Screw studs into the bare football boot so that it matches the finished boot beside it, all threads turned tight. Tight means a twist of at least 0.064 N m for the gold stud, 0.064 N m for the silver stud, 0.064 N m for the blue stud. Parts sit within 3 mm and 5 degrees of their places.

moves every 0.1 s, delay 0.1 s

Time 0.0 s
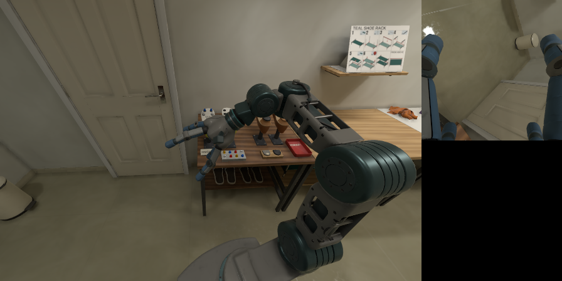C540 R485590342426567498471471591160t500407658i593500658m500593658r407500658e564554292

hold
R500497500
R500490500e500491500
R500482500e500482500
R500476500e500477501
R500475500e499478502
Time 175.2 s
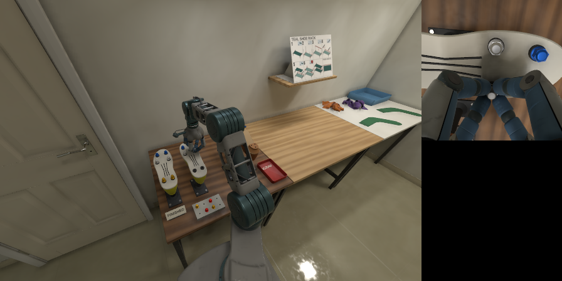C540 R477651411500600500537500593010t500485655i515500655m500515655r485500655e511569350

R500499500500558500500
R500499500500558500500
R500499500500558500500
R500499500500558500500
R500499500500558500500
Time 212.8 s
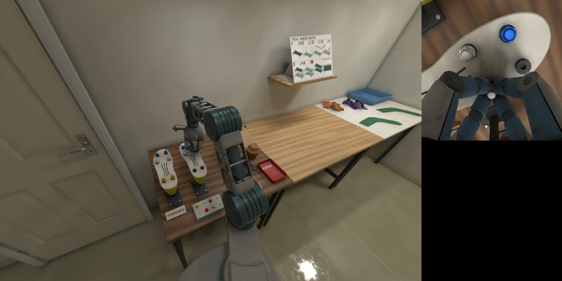C540 R477651411500600500575500566014t500484657i515500657m500516657r484500657e509567349

R501496500500497500500t500494500i506500500m500505500r494500500
R500492500500494500500t500494500i506500500m500505500r494500500
R500488500500489500500t500497500
R499485499500485500500
R496487498500483500500
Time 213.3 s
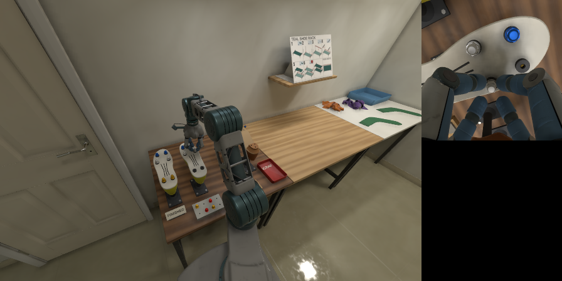C540 R478647411500600500567500574026t500477657i522500657m500522657r478500657e509567349

R492490496500482500500
R488495495500482500500e499502499
R486498494500482500500
R486500493500482500500
R485500493500482500500
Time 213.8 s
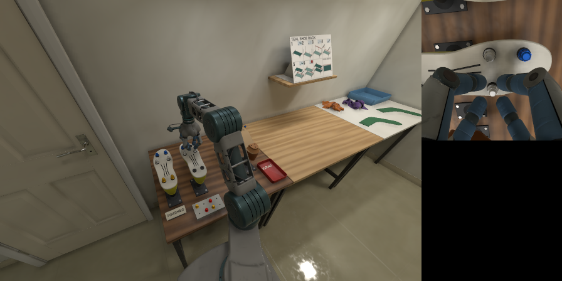C540 R472643409500600500540500592026t500477657i522500657m500522657r477500657e509567347

R485500493500482500500
R486500494500482500500
R486502494500481500500
R488504494500482500500
R492507496500483500500
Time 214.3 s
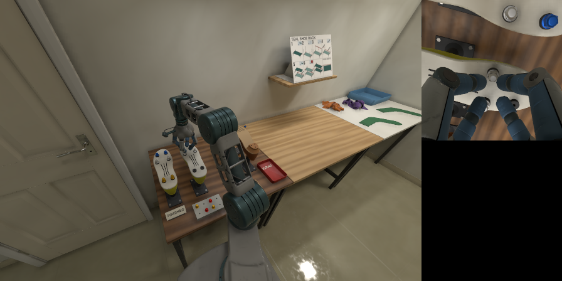C540 R465644405500600500507500600026t500477657i522500657m500522657r477500657e505567347

R497510499500486500500
R499511500499490500500
R500510500500494500500
R500509500
R500508500
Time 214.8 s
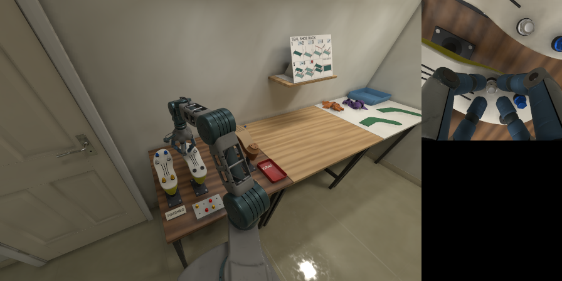C540 R464649405500600500488500599026t500477657i522500657m500522657r477500657e504569347

R500506500
hold
hold
hold
Rt500511500i489500500m500489500r511500500
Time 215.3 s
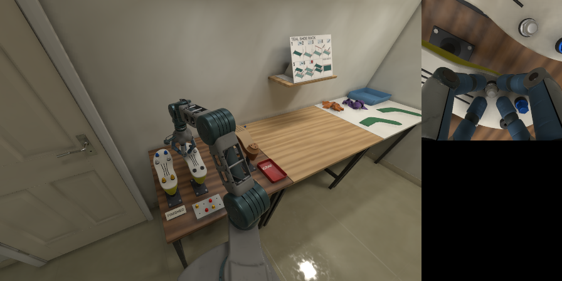C540 R463651405500600500488500599026t500477657i522500657m500522657r477500657e504569347

hold
Rt500502500i498500500m500498500r502500500
Rt500504497i491500495m500493496r507500496
Rt500509494i484500490m500485491r515500491
hold
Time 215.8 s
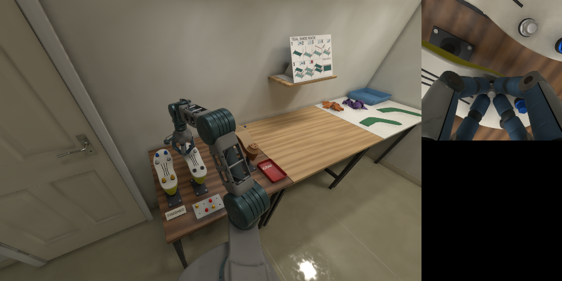C540 R463651405500600500488500599012t500484657i516500657m500515657r484500657e504569347

Rm500487493
Rr513500493
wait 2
R501499500500509501500
R501499500500519501500
R501499500500523500500
R500499500500522500500t500509495i483500490m500486491r515500491
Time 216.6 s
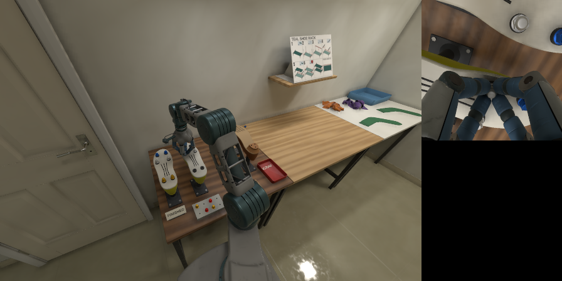C540 R464651405500600500505500600010t500485656i516500657m500514656r485500656e504569347

R500499500500520500500t500511494i480500489m500484490r517500490
R500499500500517500500t500512493i479500487m500482489r519500488
R500499500500511500500t500513493m500483490
hold
Ri480499488r518499489
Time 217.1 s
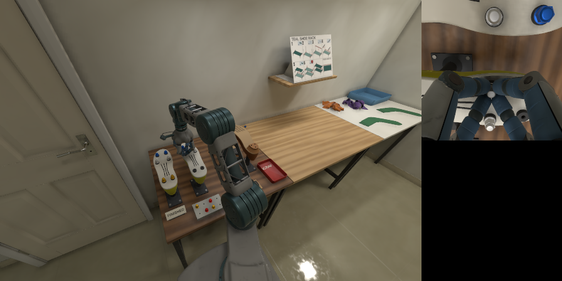C540 R464651405500600500532500595010t500484656i515500656m500513655r486500655e503568347

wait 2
R500499500500499500500t500507496i489500494m500491495r509500495
Rt500501500i500500499m500501500r500500499
R500499500500499500500t500498500i502500500m500502500r498500500
R500497500500498500500t500496500i504500500m500504500r496500500
R500490500500497500500
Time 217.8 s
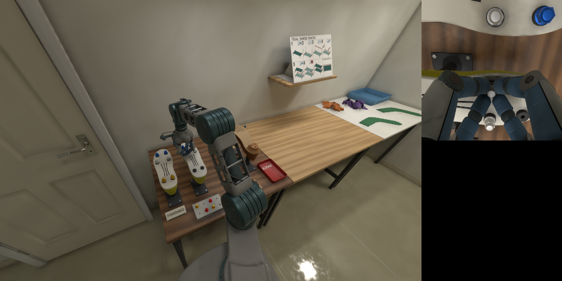C540 R464651405500600500530500595013t500483657i517500656m500515656r484500656e503568347

R500482498500496500500
R502475492503492501500t500498501i503500501m500504501r497500501
R505474485506489502500t500498501m500504501r497500501
R509482476510487503500t500498501i503500501m500504501r497500501
R511492471512487504500m500503501r497500501
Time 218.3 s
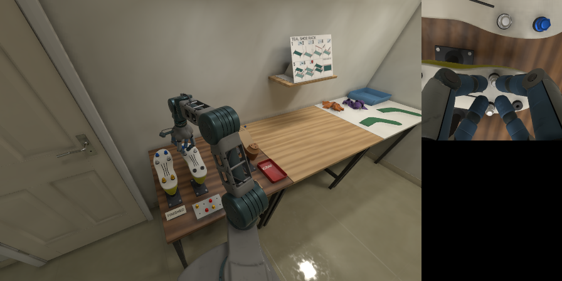C540 R464641402498600505519496598022t500479657i521500657m500520656r480500656e507564341

R510498469513487504500t500499500
R510499470514487504500
R510500471514488503500t500499500e537490465
R511501470514489502500
R511501470514489502500
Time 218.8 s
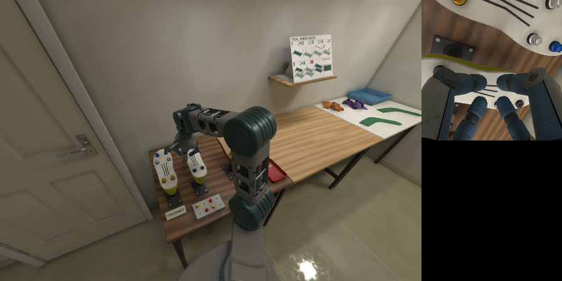C540 R469639388488595527497472596026t500477657i523500657m500522657r478500657e525555321

R510501469514488501500
R511501467514488500500
R513501465513487498500
R514501462510486495500e537504495
R514501460506485492500e532501500
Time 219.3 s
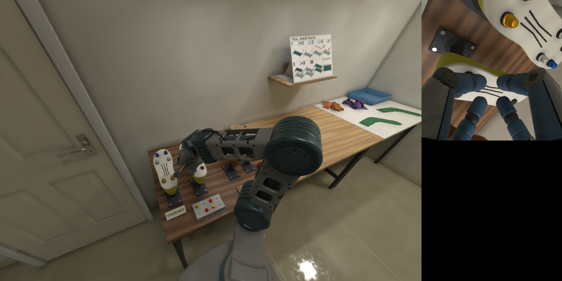C540 R475639371478585547478448583026t500477657i523500657m500522657r477500657e545554308

R515501459503485490500e525499501
R514503460501484490500e519500499
R510507466498485489500e512499498
R508512473495485488500e502498495
R506517480493486488500e494497492
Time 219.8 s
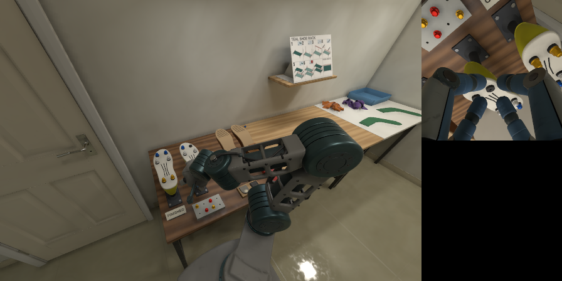C540 R482640352478585547449449569026t500477657i523500657m500522657r477500657e558555308

R504521486491487489500e488497493
R502524493490487489500e482498497
R500527498489487490500
R499529502488488491500
R498529504487489491500
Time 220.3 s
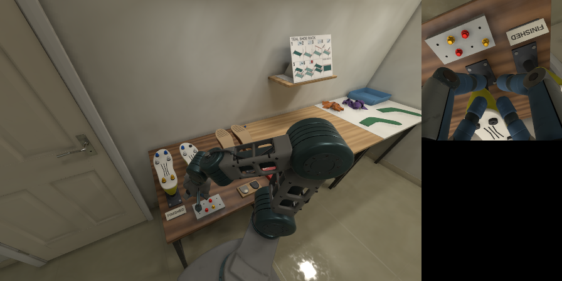C540 R484652345487595529424471559026t500477657i523500657m500522657r477500657e551554306

R497530505487488492500
R497531505487488493500
R498532504489488494500
R499531504491488495500
R498525503494490497500
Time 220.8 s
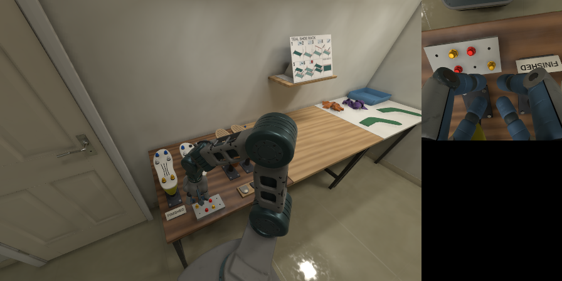C540 R483668346497600505411495545026t500477657i523500657m500522657r477500657e532556316

R499517503498493499500
R500509501500496500500
hold
R500500500
hold
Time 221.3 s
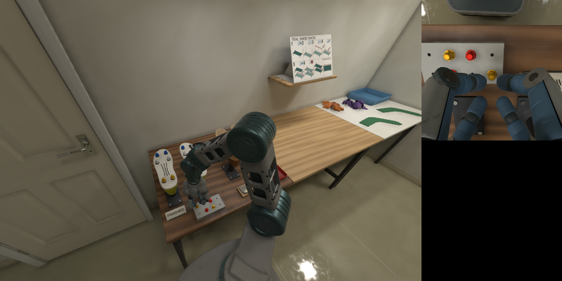C540 R483676347500600500406500534026t500477657i523500657m500522657r477500657e525559321

hold
R500508500
R500516500
R500522500
R500524500
R500522500
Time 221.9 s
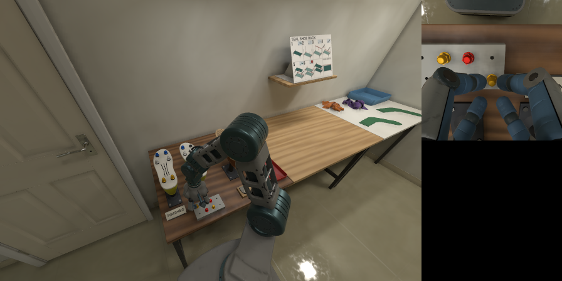C540 R483683347500600500406500535026t500477657i523500657m500522657r477500657e521560324

R500518500
R500513500
R501509500
hold
hold
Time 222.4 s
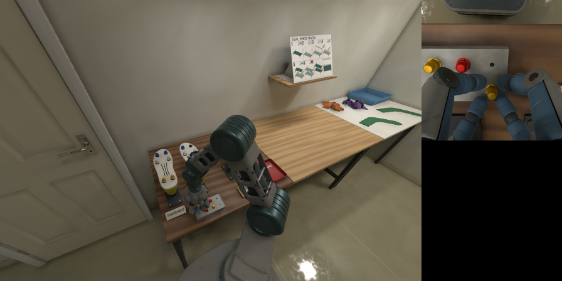C540 R483691347500600500406500534026t500477657i523500657m500522657r478500657e515564327

R500502500t500505500i495500500m500495500r505500500
Rt500511500i489500500m500489500r511500500
Rt500503500i498500500m500498500r502500500
Rt500504498i492500497m500492497r508500497
Rt500506496i488500493m500488493r512500493
Rt500508496i486500493m500486493r514500493
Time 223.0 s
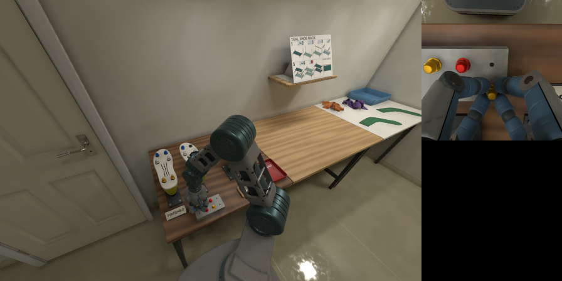C540 R482691347500600500406500535014t500484657i517500657m500516657r483500657e515564327

R501500500
R501497500
R500494500
hold
R500498500
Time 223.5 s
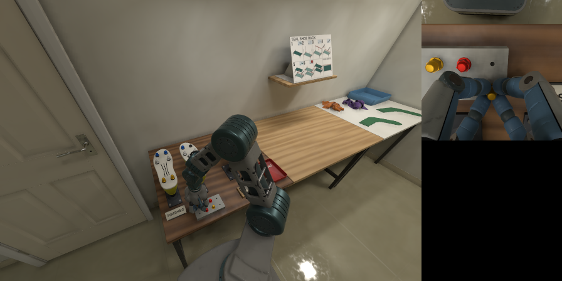C540 R483689347500600500406500535010t500485656i516500656m500514656r484500656e516564327

hold
hold
R500491500
R500481500501499500500
R501474498504495502500
R501472497507490503500
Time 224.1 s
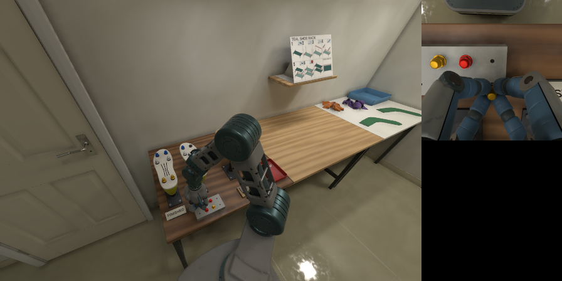C540 R483686347500600500406500534010t500485656i516500656m500514656r484500656e519562325

R502472496510487503500
R502473496513487504500
R501474496514488504500
R502474497514489504500e532495476
R501475497515489503500e531498477
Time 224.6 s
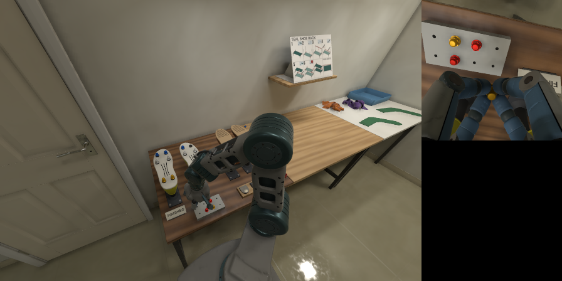C540 R483671346491598519402489513010t500485656i516500656m500514656r484500656e534555313

R502474496515488502500e529498480
R501472496515488501500e528497486
R501470497514488500500e527497489
R502467497510486497500e527498493
R502465498507484494500
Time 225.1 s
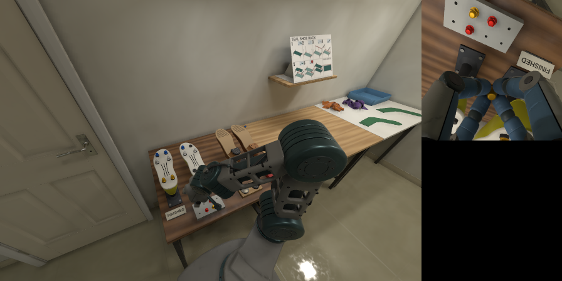C540 R484656345481589540402485488010t500485656i516500656m500514656r484500656e549554304

R500467504504484492500
R498472509502484491500
R497480516499484490500
R496487521496485490500
R496493525492487490500
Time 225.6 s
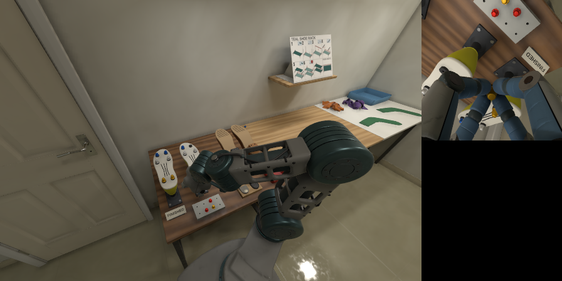C540 R484641348481590540409499460010t500485656i516500656m500514656r484500656e558554303

R496497526490488490500
R496499527489488491500
R496501527489488491500
R495501528488488492500
R495502528488488493500
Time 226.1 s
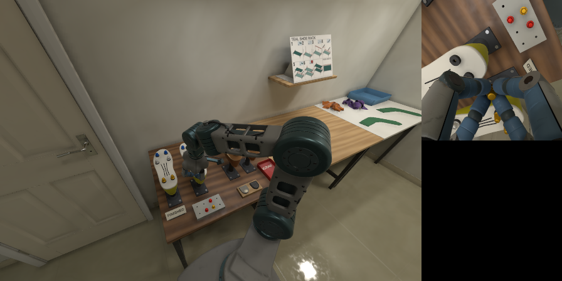C540 R482639361491597520421505439010t500485656i516500656m500514656r484500656e545554309

R496502528489488494500
R497502526491489495500
R497501521494491496500
R498501515497493498500
R499500507
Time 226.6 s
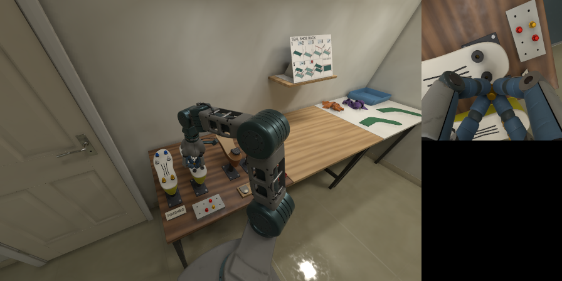C540 R480640373499600501435500424010t500485656i516500656m500514656r484500656e531557323

hold
hold
hold
hold
R500501500
R499501500
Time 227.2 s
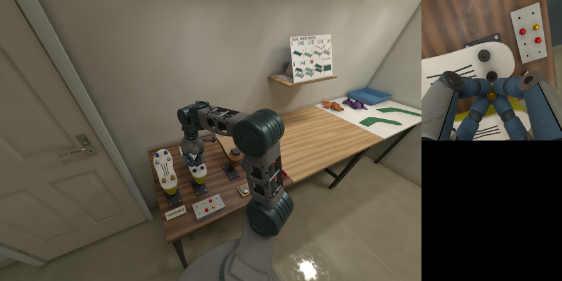C540 R480640375500600500437500422010t500485656i516500656m500514656r484500656e529558325

hold
hold
hold
R500507500
R500515500
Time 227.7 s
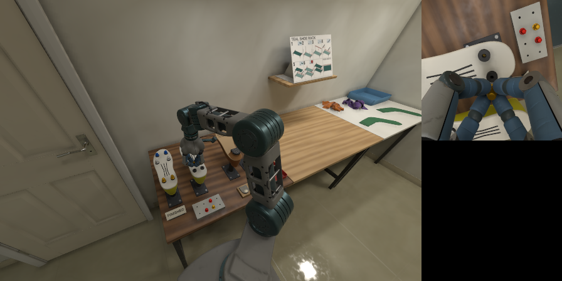C540 R480641375500600500437500422010t500485656i516500656m500514656r484500656e529558325

R500519500
R500517501
R500513500
R500508500
R500506500
